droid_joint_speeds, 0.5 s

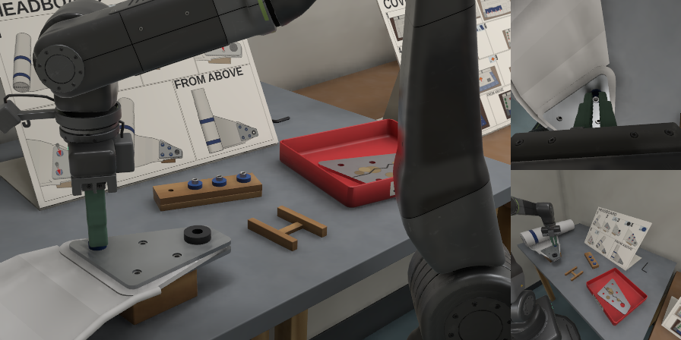R joints -60 18 91 0 71 166, 322 324 74, 0 0 -100, 96 -28 0, 9. Torso joints 319. Base. Camera -519 575 530, 81 -44 -40, -47 -88 1

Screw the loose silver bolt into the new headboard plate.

[0.00, 0.00, 0.00, 0.00, 0.00, -0.04, 0.78, 0.000, 0.000, 0.000, 0.000]
